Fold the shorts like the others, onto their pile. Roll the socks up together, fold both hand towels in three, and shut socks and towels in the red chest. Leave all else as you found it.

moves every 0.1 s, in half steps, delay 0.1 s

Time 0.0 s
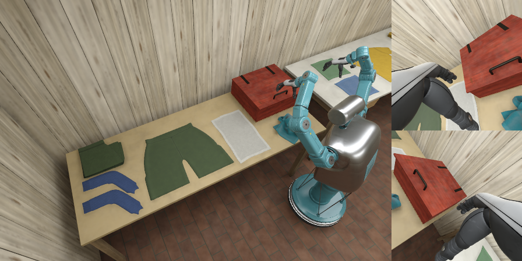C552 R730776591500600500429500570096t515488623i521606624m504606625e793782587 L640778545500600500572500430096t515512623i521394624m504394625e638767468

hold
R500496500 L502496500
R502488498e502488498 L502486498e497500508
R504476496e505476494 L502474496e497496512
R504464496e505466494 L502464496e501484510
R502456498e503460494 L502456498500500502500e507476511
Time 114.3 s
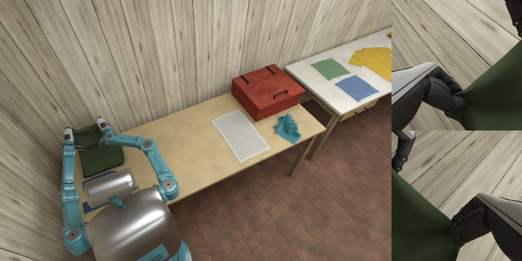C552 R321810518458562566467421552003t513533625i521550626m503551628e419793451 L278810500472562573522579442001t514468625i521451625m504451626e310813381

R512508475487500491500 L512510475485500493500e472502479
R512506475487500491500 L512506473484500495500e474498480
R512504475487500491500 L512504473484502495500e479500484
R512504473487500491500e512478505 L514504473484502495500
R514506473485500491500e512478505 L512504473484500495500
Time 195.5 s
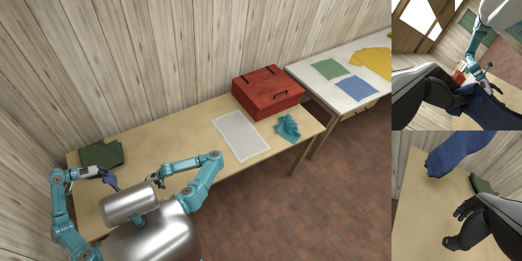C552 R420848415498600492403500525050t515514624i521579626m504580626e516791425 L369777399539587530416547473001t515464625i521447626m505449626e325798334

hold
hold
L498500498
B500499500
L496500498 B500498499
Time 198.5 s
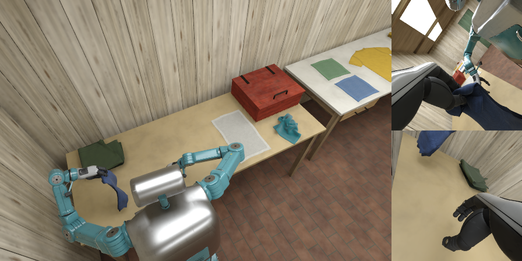C552 R451848434498600492405500531050t515514624i521579626m504580626e547791438 L369777399539587531416547474001t515464625i521447626m505449626e339799337

L466500473 B501483495
L464500473500498500500 B501483495
L466500473 B501483495
L468500475498498500500 B501483495
L468500475498498500500 B501484496
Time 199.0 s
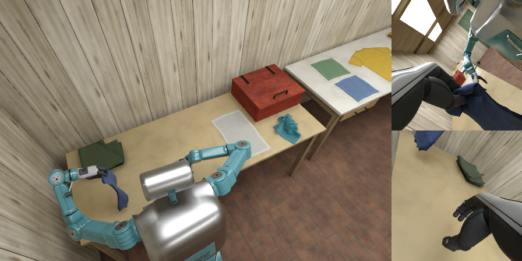C552 R461848440497600492405500533050t515514624i521579626m504580626e557791442 L369777399539587531416547474001t515464625i521447626m505449626e345799338

L468500473500498500500 B501484496
L468500473 B501484495
L470500475500498500500 B501484495
L470498477 B501485496
L470500477500498500500 B501485496
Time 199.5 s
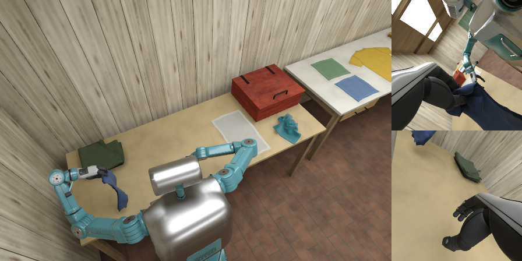C552 R471848445497600492406500534050t515514624i521579626m504580626e566791445 L369777398539587531416547474001t515464625i521447626m505449626e351797339

L470500475 B501486496
L474500478500498502500 B501486496
L474500480 B501486496
L474500480 B501487496
L476500480498498500500 B501488496
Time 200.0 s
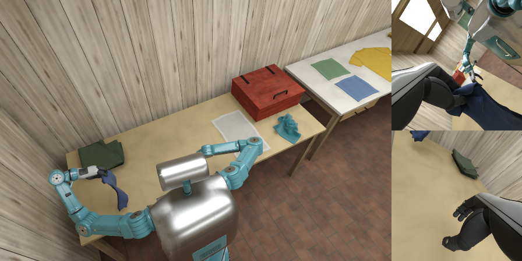C552 R479848449497600492407500536050t515514624i521579626m504580626e575791448 L369777399538587531415547474001t515464625i521447626m505449626e356796341

L478500482 B500489497
L479500484500498500500 B500489497
L481500484 B501490497
L481500484e497492484 B501491497
L481500486e496488482 B501492497
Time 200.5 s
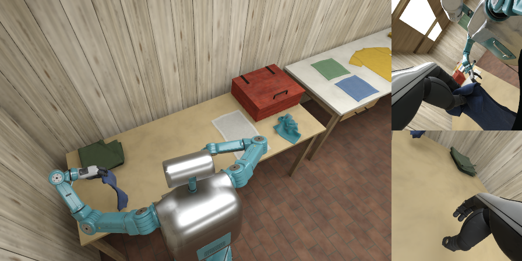C552 R485848452497600492407500537050t515514624i521579626m504580626e581791450 L369777399538587531416547474001t515464625i521447626m505449626e361794343

L485500487e496488482 B500492498
L487500489500498500500e495490484 B500493498
L489500491e497492486 B500494498
L489500493e497492490 B501495499
L492500495e499494492 B501496499
